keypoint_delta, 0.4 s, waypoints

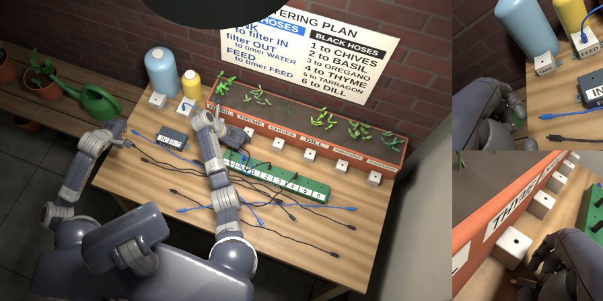R 21 1499 749, 6 98 20, 96 0 -26, 11, tips 17 29 106, 18 65 107, 6 43 74, -10 40 66, -22 39 59. L -401 1369 695, 7 99 7, -11 8 -99, 14, tips 17 -27 106, 17 -68 108, 6 -43 74, -10 -40 66, -21 -39 59. Base. Camera 2372, -1 91 42, 100 2 0

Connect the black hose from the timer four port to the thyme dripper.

R500504501505500498496500500t500500500i500500500m500500500r499500500l501500500 L500500500500500495501500504t500500500i500500500m500500499r500500500l499500500 B500500500
